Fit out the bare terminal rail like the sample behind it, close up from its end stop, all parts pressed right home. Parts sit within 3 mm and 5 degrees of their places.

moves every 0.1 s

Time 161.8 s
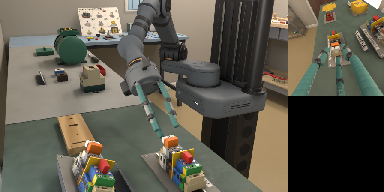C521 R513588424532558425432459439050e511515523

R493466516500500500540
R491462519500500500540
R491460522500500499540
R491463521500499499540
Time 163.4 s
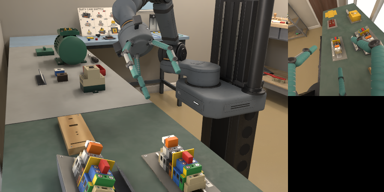C521 R507563437532558425432459439128e514503540

hold
hold
hold
hold
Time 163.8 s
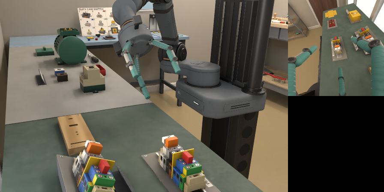C521 R507563437532558425432459439128e514503540

done
